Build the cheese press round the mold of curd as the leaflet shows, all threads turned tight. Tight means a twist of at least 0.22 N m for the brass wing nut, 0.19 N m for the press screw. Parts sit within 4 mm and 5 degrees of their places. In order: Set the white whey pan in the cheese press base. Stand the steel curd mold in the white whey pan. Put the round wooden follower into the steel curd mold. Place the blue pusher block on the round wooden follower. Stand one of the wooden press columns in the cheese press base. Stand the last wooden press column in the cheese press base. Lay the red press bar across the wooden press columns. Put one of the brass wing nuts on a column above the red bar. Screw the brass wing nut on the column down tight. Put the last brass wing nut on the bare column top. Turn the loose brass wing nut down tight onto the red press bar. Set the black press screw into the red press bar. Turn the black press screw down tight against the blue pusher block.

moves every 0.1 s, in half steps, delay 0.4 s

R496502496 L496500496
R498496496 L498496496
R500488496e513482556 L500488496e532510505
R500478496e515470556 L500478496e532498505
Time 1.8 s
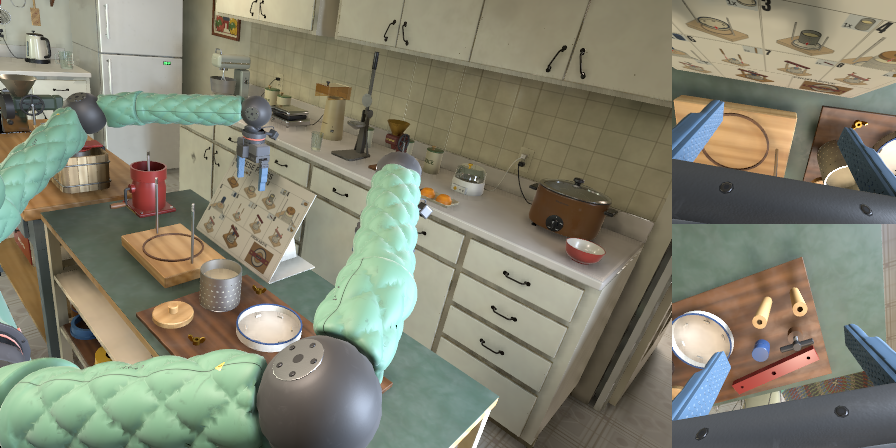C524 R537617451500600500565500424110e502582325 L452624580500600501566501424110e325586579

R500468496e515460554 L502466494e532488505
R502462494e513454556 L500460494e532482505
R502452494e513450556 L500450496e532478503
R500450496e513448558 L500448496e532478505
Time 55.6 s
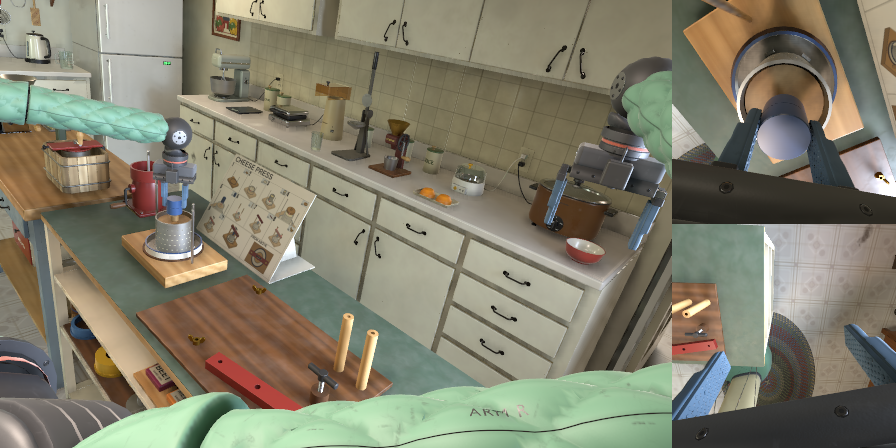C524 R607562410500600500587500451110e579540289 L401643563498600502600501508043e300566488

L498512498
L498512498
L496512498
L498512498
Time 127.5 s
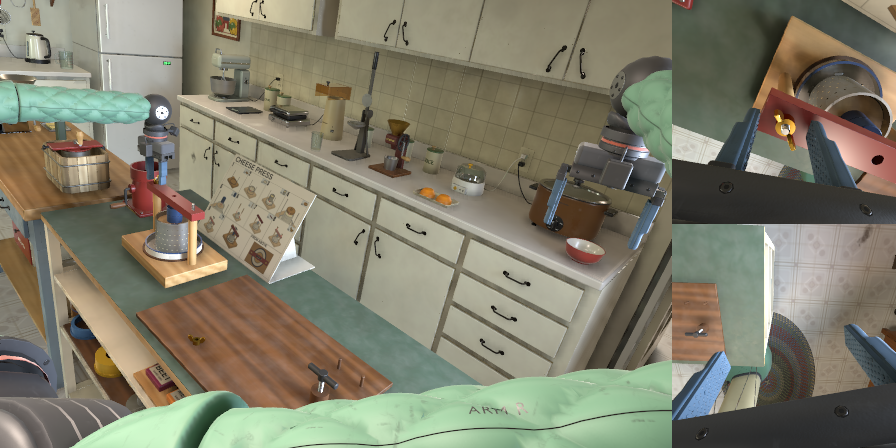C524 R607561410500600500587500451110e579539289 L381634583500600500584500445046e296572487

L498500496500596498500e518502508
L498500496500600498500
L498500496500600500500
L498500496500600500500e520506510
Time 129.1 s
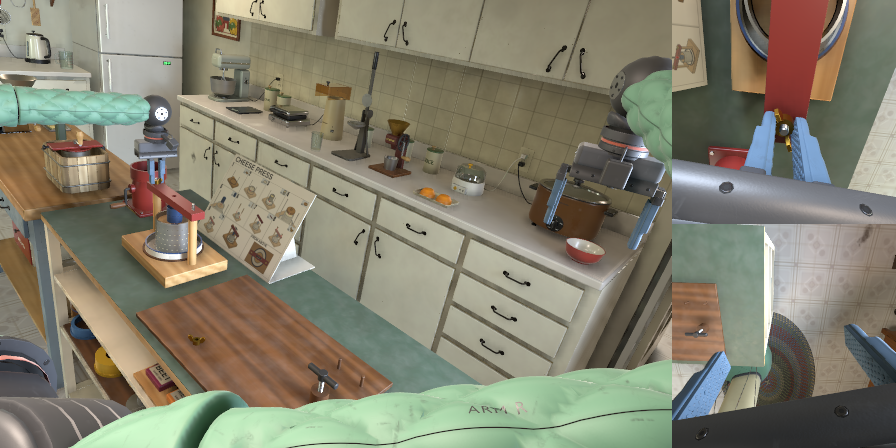C524 R607562410500600500587500451110e579539289 L381634582500600500421500439016e295574487

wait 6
L498500498500500500522
hold
hold
hold
hold
L500492498500502500500
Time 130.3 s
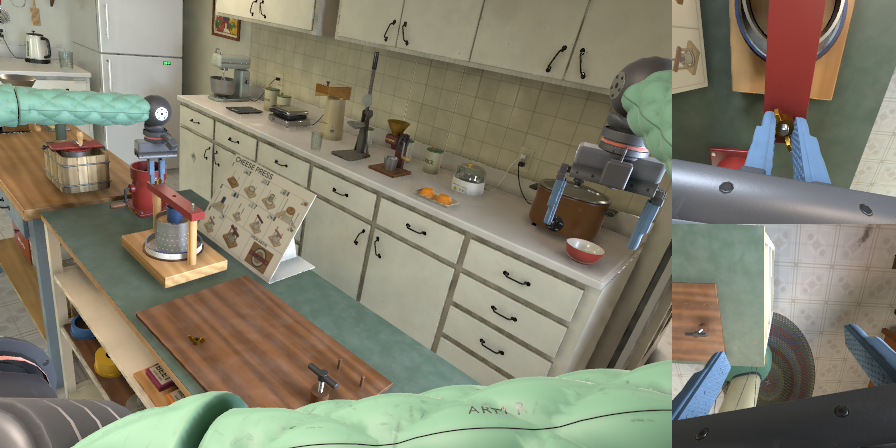C524 R607562410500600500587500451110e579539289 L381634582500600500420500440016e295574487

L498478496
L500466492
L502456488500498500500
L512458476500496500500
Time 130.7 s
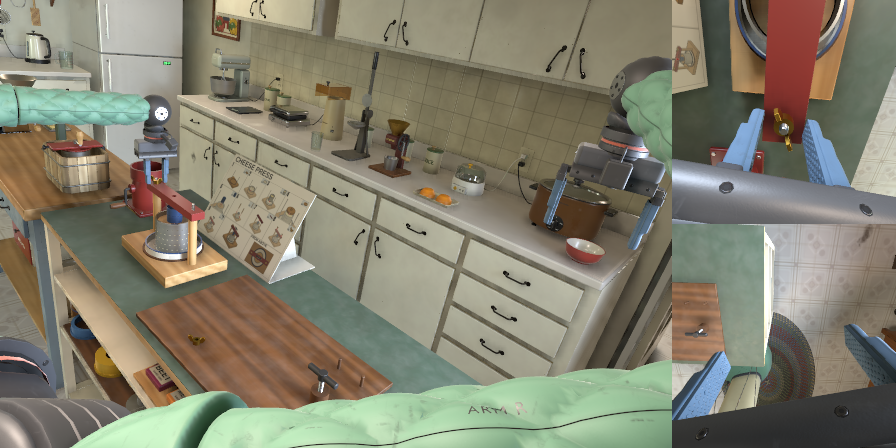C524 R607562410500600500587500451110e579539289 L381634582500600500420500440038e295574487

L521470458500494500500
L533486437500492500500e504488500
L540498421500488500500e500488498
L544508411500486500500e498494498
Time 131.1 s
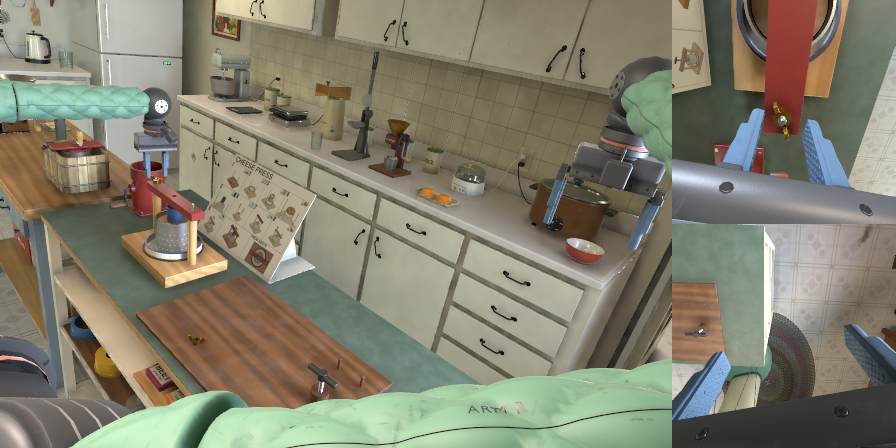C524 R607562410500600500587500451110e579539289 L381628581500600500420500440038e295572487

L548516405498486500500e504498502
L552522403498484500500
L550524403500482500500
L550526403500482500500
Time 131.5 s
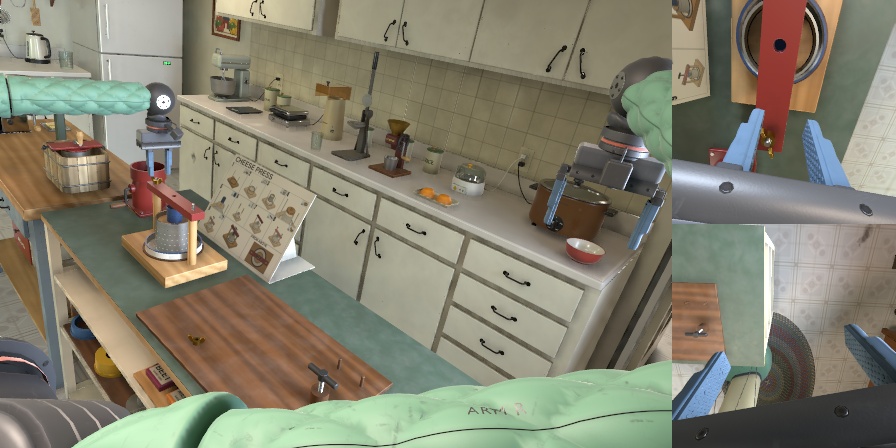C524 R607562410500600500587500451110e579539289 L388623569500600500424500435038e291570485

L548526407498482498500e516500508
L550528405498482498500e520498510
L550526403498480500500e524498512
L548526407498480500500e532502515
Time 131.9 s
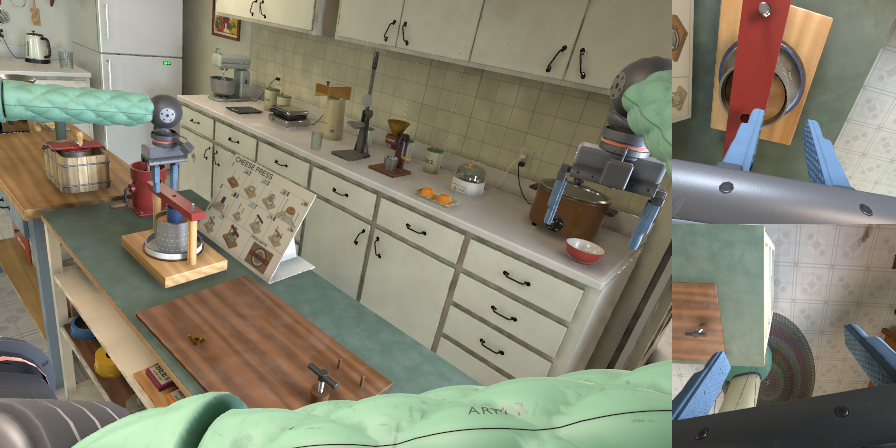C524 R607562410500600500587500451110e579539289 L399627549500600501432500427038e289570484

L550528405500480500500e532500515
L548528405500482500500e538500517
L548530407498482500500e544500519
L546532409498480498500e546502519
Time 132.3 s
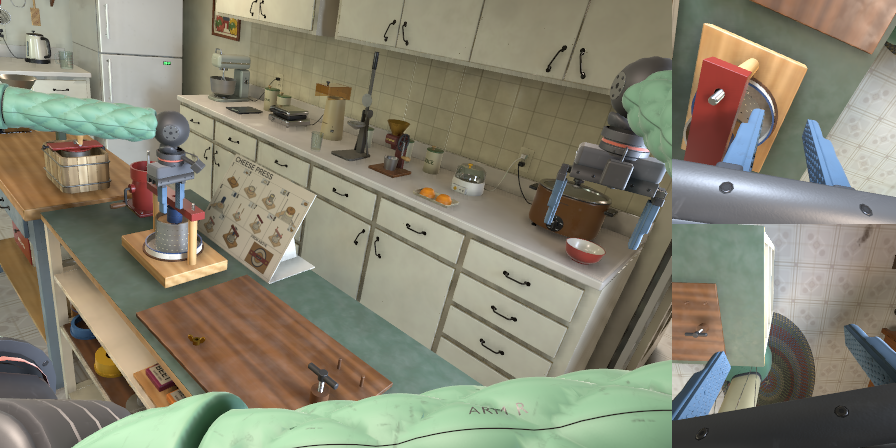C524 R607562410500600500587500451110e579539289 L409632529500600500443500418038e290570485

L548536407500480498500e552504521
L546538407500482500500e554502521
L546542409500482500500
L542544415498482500500
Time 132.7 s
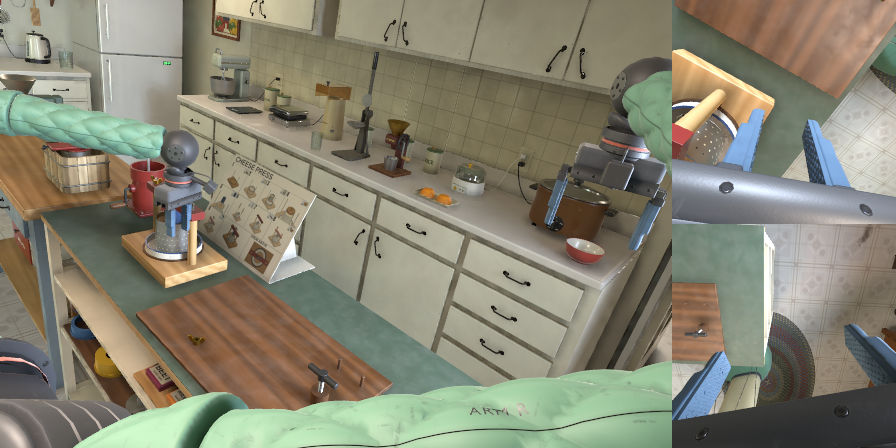C524 R607562410500600500587500451110e579539289 L420638509499600500455500411038e296571487

L540548421498484500500
L537554427500486498500
L533556433500488498500e562516517
L527558443500488500500
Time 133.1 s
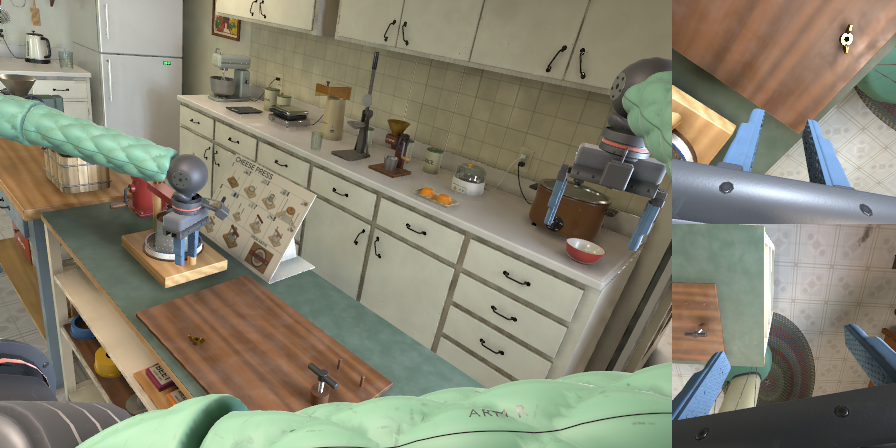C524 R607562410500600500587500451110e579539289 L431646490500600501468500405038e306571491

L523560454500490500500
L515560466498492500500
L510558478500494498500
L504546488500496498500
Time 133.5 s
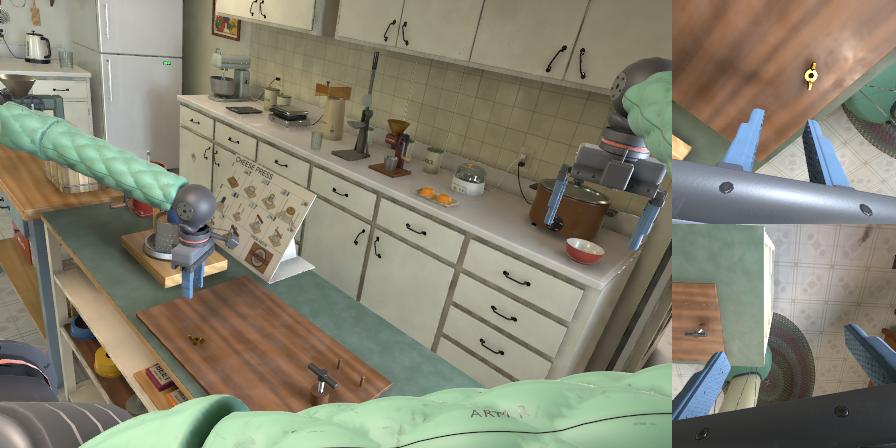C524 R607562410500600500587500451110e579539290 L439657474500600500479500402038e318575495

L498536492e514514504
L498520498500498500500
L498508498
hold
